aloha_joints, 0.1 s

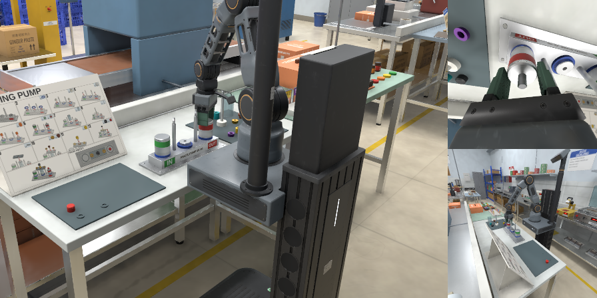R joints 16 16 132 1 32 139, 377 -93 106, 0 0 -100, -41 91 0, 51. Torso joints 510. Base. Camera -704 1056 730, 59 -69 -43, -75 -66 4
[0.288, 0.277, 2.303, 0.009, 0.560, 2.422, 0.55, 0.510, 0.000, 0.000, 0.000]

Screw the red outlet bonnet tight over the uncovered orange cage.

[0.290, 0.277, 2.303, 0.007, 0.558, 2.866, 0.65, 0.510, 0.000, 0.000, 0.000]
